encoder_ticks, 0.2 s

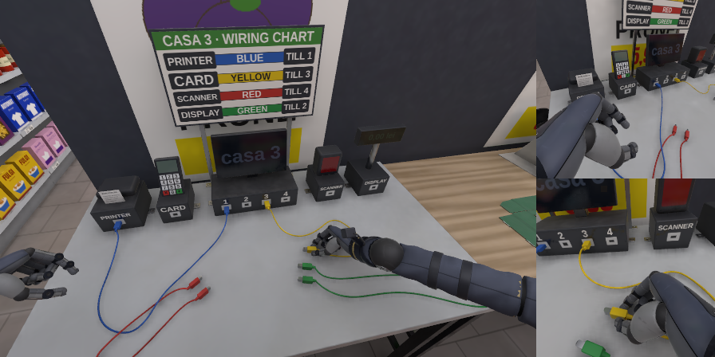R joints 19 65 -52 107 -151 22 -90, 503 -243 14, 16 64 -76, 96 -28 -3, 2, tips 15 33 124, 16 57 125, 7 44 72, -10 40 63, -21 39 57. L joints -18 63 20 111 105 -55 2, 442 331 178, -3 -65 -76, -98 17 -11, 13, tips 14 -27 124, 15 -67 125, 7 -44 74, -10 -40 66, -21 -39 59. Torso joints 730. Base. Head -12 40. Camera 133 -18 632, 75 -16 -64, -21 -98 0
2266,2784,1456,3269,328,2302,1029,2,15,33,124,16,57,125,7,44,72,-10,40,63,-21,39,57,1838,2765,2276,3310,3243,1425,2068,13,14,-27,124,15,-67,125,7,-44,74,-10,-40,66,-21,-39,59,730,0,0,2048,1909,2500

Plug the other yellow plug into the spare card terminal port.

2279,2796,1450,3283,332,2309,1038,0,16,40,122,18,50,124,7,44,69,-10,40,61,-20,40,55,1838,2765,2276,3310,3243,1425,2068,13,14,-27,124,15,-67,126,6,-44,74,-10,-40,66,-22,-39,59,730,0,0,2048,1909,2500
